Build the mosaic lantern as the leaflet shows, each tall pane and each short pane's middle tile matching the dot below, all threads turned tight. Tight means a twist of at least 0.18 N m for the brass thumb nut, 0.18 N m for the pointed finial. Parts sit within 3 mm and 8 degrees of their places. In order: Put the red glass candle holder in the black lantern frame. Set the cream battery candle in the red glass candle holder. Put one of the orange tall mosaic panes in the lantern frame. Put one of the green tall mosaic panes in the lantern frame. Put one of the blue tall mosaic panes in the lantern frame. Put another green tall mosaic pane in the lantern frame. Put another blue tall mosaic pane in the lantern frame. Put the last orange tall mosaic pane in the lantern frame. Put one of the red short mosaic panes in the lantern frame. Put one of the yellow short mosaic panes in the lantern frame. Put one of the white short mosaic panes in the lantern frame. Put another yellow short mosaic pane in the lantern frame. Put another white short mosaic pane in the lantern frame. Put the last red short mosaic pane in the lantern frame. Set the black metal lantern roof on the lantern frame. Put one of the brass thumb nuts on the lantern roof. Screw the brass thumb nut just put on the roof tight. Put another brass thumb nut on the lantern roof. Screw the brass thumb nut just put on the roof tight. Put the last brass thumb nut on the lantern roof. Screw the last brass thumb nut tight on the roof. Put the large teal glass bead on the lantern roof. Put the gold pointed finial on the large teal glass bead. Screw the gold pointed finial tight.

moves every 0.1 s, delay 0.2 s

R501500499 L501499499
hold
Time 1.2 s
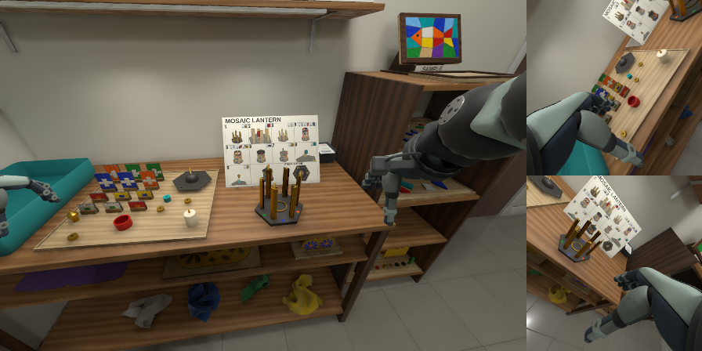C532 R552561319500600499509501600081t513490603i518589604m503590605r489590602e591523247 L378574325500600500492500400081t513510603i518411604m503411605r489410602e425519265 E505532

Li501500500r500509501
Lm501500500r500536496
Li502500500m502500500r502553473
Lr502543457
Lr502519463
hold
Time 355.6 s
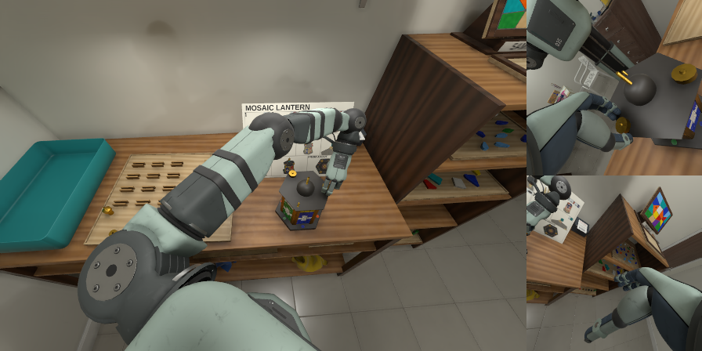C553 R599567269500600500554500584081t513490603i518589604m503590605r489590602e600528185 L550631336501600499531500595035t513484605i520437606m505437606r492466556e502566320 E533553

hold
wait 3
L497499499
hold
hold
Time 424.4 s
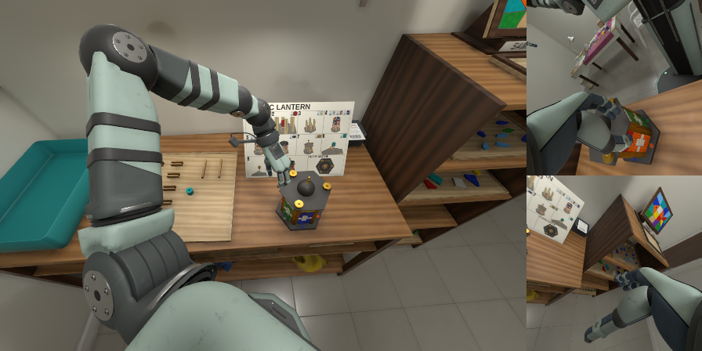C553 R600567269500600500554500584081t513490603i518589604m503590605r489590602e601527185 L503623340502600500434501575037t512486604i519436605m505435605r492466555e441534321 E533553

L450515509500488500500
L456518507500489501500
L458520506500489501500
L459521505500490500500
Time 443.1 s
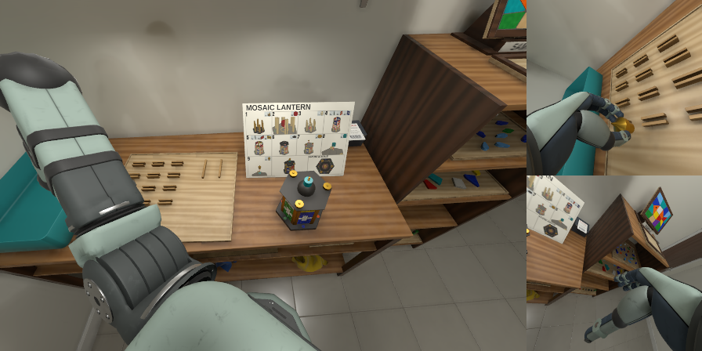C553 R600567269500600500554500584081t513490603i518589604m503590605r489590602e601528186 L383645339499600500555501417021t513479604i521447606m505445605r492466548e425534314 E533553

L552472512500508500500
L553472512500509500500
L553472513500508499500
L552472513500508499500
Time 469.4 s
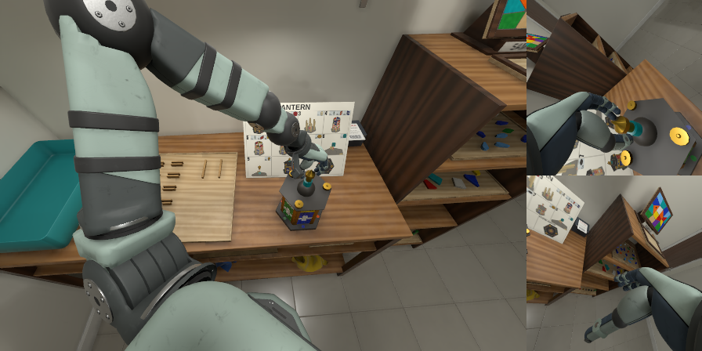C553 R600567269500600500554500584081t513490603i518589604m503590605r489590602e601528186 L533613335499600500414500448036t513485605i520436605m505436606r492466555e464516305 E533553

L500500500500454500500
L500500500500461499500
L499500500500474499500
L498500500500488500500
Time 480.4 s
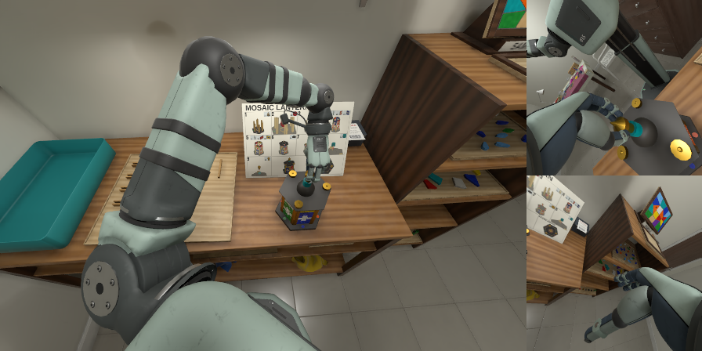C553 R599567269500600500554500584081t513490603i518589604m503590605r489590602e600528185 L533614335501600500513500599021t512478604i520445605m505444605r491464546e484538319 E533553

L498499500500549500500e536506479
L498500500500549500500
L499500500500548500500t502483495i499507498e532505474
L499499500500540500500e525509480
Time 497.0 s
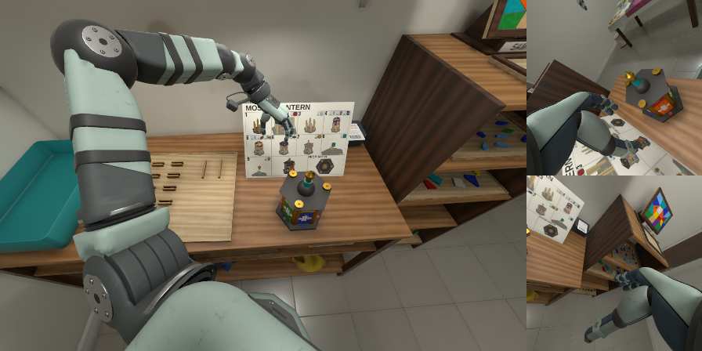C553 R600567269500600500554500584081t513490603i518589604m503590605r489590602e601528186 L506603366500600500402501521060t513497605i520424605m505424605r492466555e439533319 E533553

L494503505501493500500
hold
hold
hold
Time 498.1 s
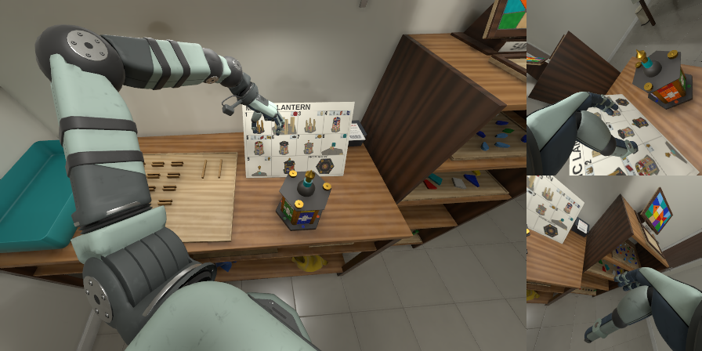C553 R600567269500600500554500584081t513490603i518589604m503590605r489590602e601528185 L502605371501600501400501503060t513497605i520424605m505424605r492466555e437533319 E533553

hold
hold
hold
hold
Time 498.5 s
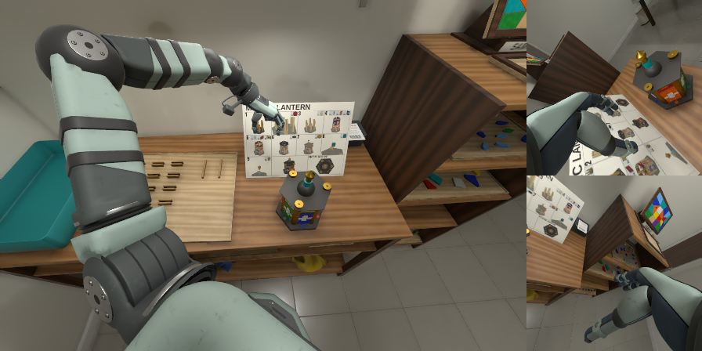C553 R600567269500600500554500584081t513490603i518589604m503590605r489590602e601528186 L502605371501600501400501503060t513497605i520424605m505424605r492466555e437533319 E533553

hold
hold
hold
hold
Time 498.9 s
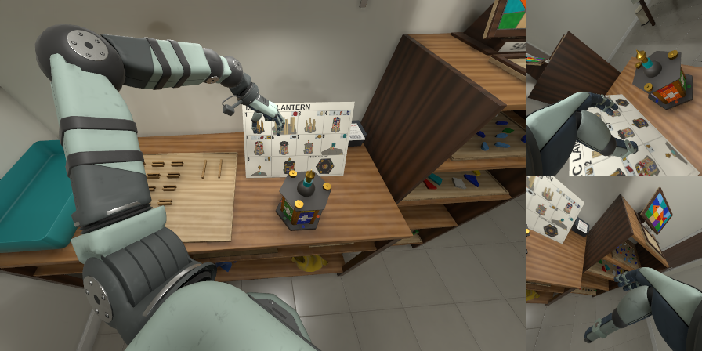C553 R600567269500600500554500584081t513490603i518589604m503590605r489590602e601528186 L502605371501600501400501503060t513497605i520424605m505424605r492466555e437533319 E533553

done
